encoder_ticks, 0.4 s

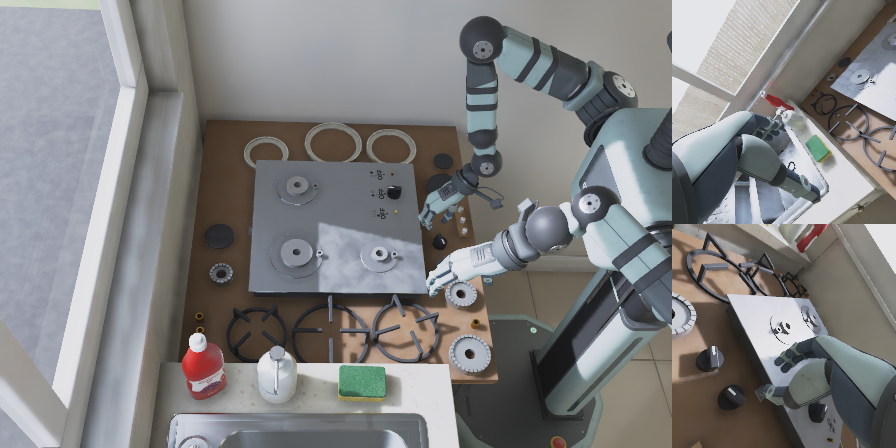R joints 115 15 6 136 -11 52 -39, 370 -154 101, 0 0 -100, 95 31 0, 28, tips 13 19 104, 20 59 106, 5 60 105, -8 34 55. L joints 156 47 61 126 73 -12 -15, 434 210 437, 0 0 -100, -100 0 0, 81, tips 13 10 103, 18 -89 104, 3 -89 105, -11 -90 102. Torso joints 825. Base. Camera 730 793 1429, -7 -58 -81, -100 3 6
3357,2213,2122,3591,1918,2643,1603,28,13,19,104,20,59,106,5,60,105,-8,34,55,3824,2586,2743,3481,2881,1915,1882,81,13,10,103,18,-89,104,3,-89,105,-11,-90,102,825,0,0,2048

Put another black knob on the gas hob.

3212,2253,2106,3559,1759,2716,1416,28,13,19,104,20,59,105,5,59,105,-8,34,55,3825,2587,2742,3481,2881,1916,1882,81,13,10,103,18,-89,104,3,-89,105,-11,-90,102,825,0,0,2048
